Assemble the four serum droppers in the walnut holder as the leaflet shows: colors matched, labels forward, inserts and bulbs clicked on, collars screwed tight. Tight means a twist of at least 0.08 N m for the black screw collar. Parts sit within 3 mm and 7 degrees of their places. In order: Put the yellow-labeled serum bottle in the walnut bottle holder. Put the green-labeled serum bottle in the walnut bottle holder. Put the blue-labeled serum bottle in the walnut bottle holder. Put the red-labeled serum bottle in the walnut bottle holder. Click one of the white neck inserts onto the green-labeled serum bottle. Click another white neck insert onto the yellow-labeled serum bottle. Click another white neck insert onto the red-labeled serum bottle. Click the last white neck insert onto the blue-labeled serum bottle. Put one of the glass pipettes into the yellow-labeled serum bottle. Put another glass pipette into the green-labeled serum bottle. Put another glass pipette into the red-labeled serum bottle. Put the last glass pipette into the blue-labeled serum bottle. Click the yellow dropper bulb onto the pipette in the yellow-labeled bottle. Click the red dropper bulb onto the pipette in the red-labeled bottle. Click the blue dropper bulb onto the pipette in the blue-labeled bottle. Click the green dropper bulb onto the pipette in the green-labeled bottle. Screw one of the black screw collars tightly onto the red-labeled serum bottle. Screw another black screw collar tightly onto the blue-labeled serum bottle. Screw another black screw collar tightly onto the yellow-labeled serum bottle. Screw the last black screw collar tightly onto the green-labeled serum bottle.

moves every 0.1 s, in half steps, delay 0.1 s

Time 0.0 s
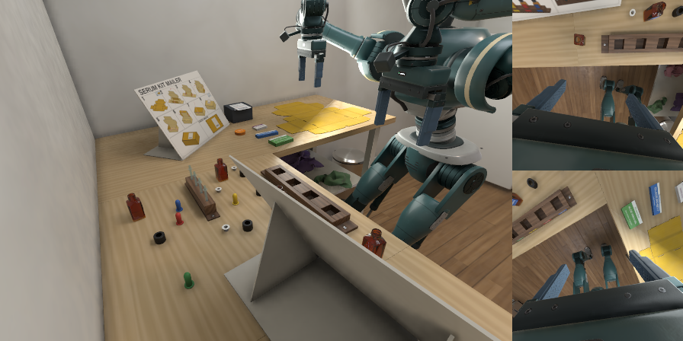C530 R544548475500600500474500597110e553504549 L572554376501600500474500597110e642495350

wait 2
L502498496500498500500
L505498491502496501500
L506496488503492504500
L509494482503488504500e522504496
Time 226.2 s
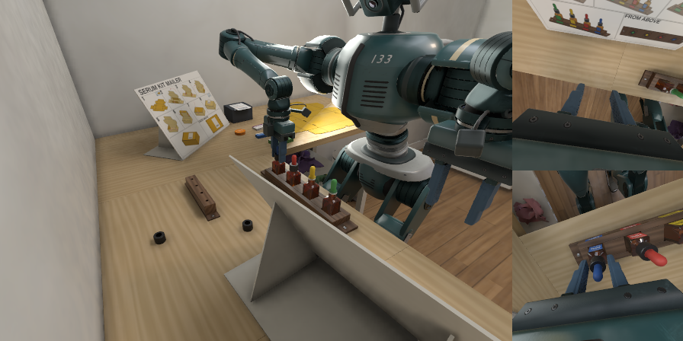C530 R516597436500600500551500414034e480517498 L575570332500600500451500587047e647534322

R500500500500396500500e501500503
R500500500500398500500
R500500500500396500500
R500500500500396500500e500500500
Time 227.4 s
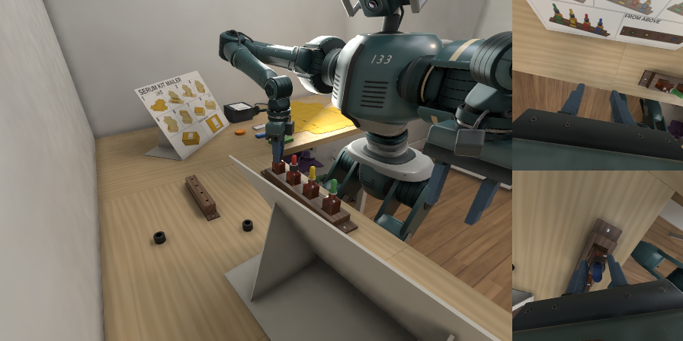C530 R516597436500600500527500596034e480518498 L575570333500600500451500587047e647534322

R500500500500398500500e501498503
R500500500500396500500
R500500500502396501500
R500500500502396501500e499500497
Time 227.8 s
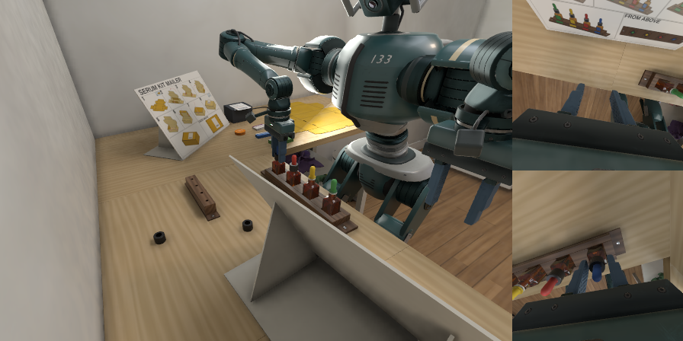C530 R516597436500600500451500587034e480518498 L575570333500600500451500587047e647534322

R500500500500396500500
R500500500500396500500
R500500500502398501500e499498497
R500500500502406501500
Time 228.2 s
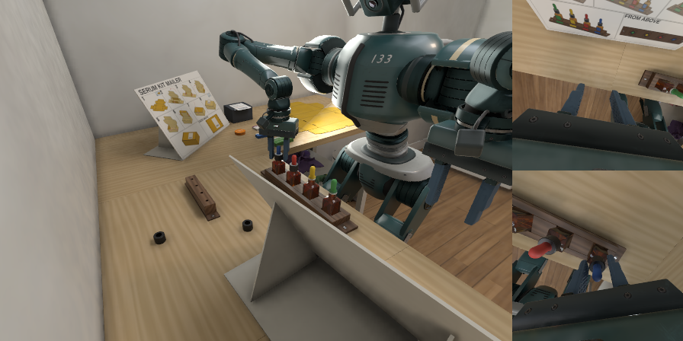C530 R516597436500600500404500528034e479519498 L575570333500600500451500587047e647534322

R500500500500418500500
R500500500500450500500
R500500500
hold
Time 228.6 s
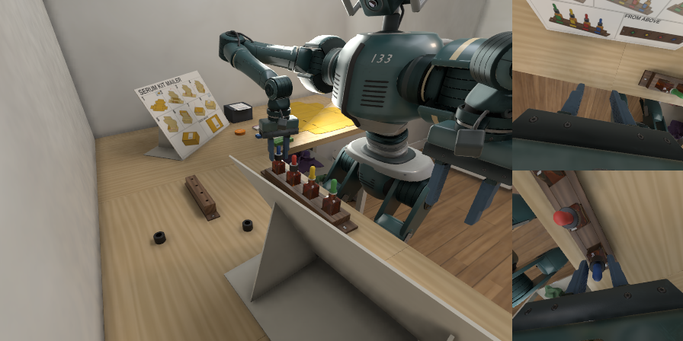C530 R516597436500600500404500472034e479519498 L575570333500600500451500587047e647534322

R500500500500500500480
hold
hold
hold
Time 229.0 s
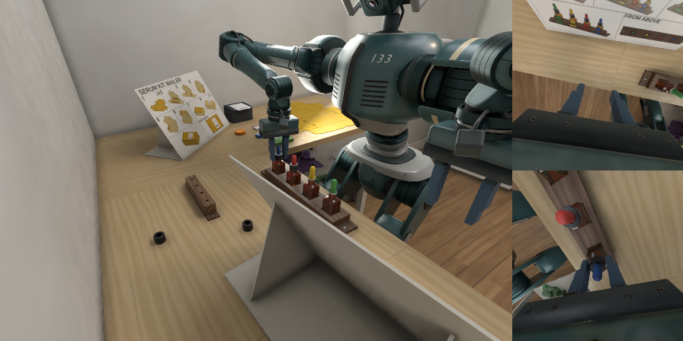C530 R516597436500600500404500470026e479519498 L575570333500600500451500587047e647534322

hold
hold
R500500500500534500500e502494497
R500500500500570500500
R500500500500588500500
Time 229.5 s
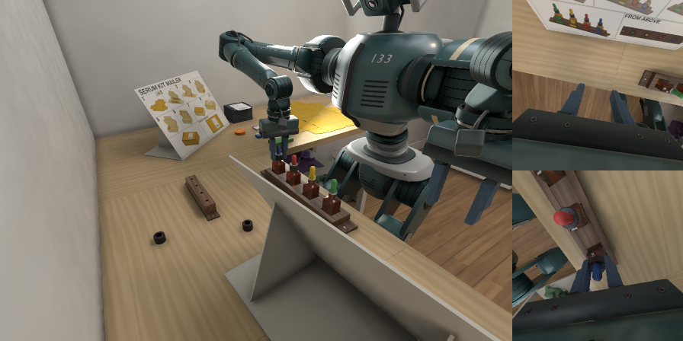C530 R516597436500600500402500480025e480518498 L575570333500600500451500587047e647534322

R500500500498596499500e502498501
R500500500498600499500
R500500500500602500500
R498502499500602500500
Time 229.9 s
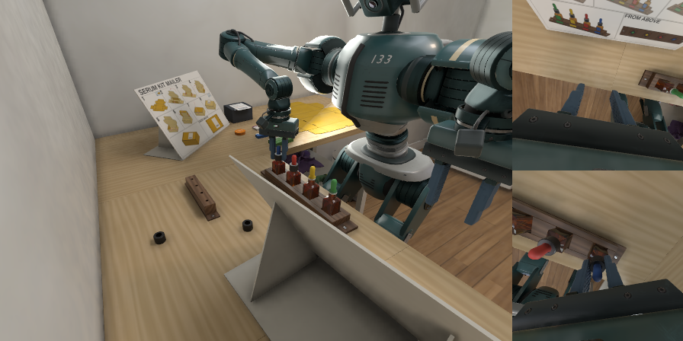C530 R516597436500600500412500548025e480518498 L575570333500600500451500587047e647534322

R498502499500600500500e499494502
R498500499497600501500
R500502500499602502500
R499502502500602500500
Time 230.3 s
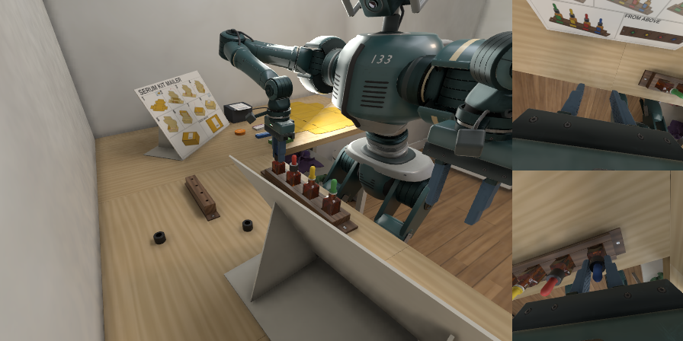C530 R516597436500600500469500595025e480518498 L575570333500600500451500587047e647534322

R497502501498600499500e502498501
R497502501500600500500
R500502500499602502500
R500502500499602502500
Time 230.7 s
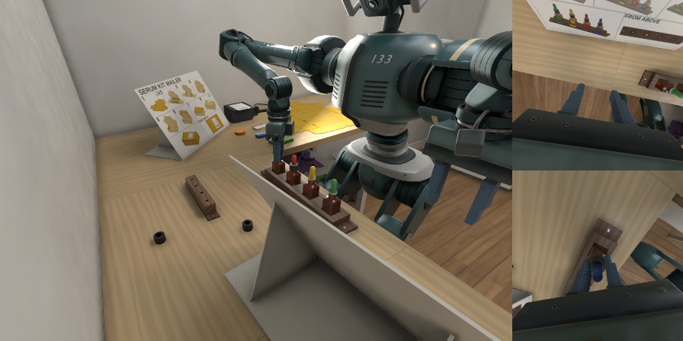C530 R516597436501600500534500594025e480518498 L575570333500600500451500587047e647534322

R499502502500600500500e501496498
R500502500500594500500
R499502502500584500500
R500500500498552499500
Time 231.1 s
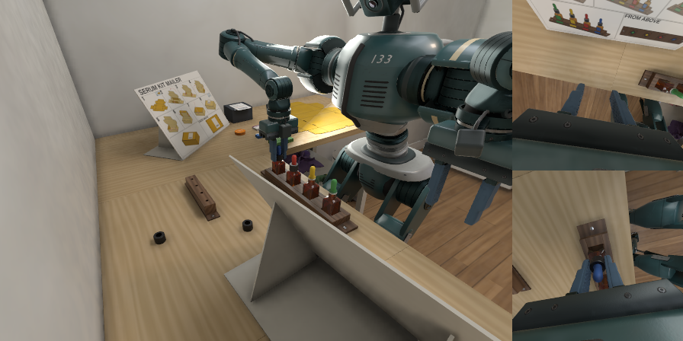C530 R516597436500600501588500547025e480518497 L575570333500600500451500587047e647534322

R500500500
hold
hold
R500500500500502500513
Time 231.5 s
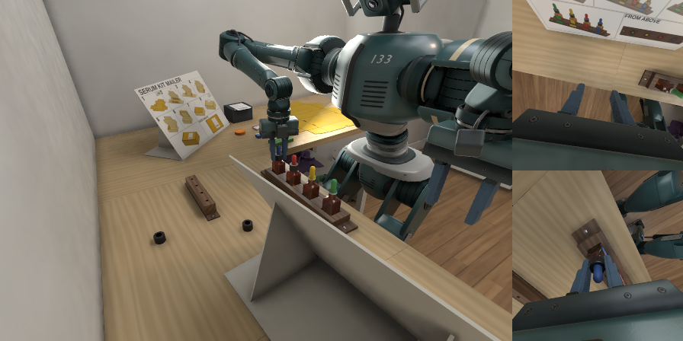C530 R516597437500600500598500518024e480518498 L575570333500600500451500587047e647534322

hold
hold
hold
hold
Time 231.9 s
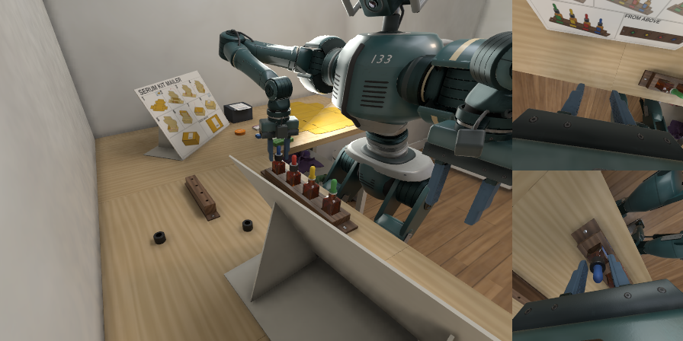C530 R516597437500600500598500517037e480518498 L575570333500600500451500587047e647534322

hold
R500478500500500500506
R500454500
R500436500500498500500
R501432498500494500500e513462513
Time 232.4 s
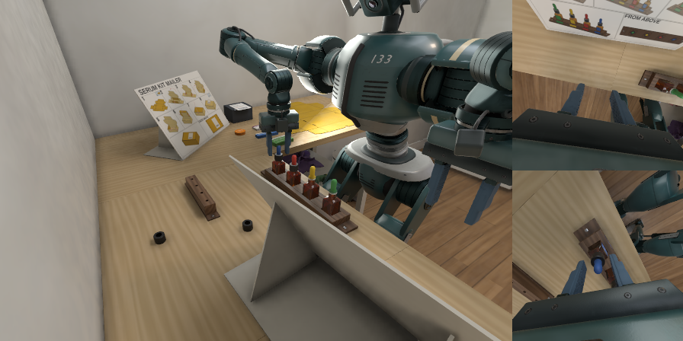C530 R516591437500600500598500518043e480516499 L575570333500600500451500587047e647534322

R497440489500486500500e511466505
R492454479500476500500
R484472464500468500500
R480490452500466500500
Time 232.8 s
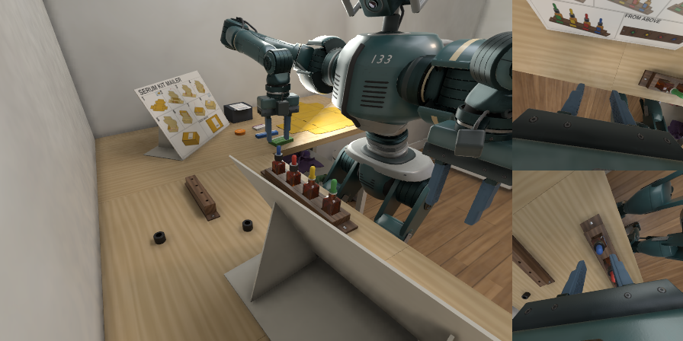C530 R515579433500600500595500531043e483509500 L575570333500600500451500587047e647534322

R479506450500464500500
R479512450500464500500
R480516452500464500500
R481518455500464500500
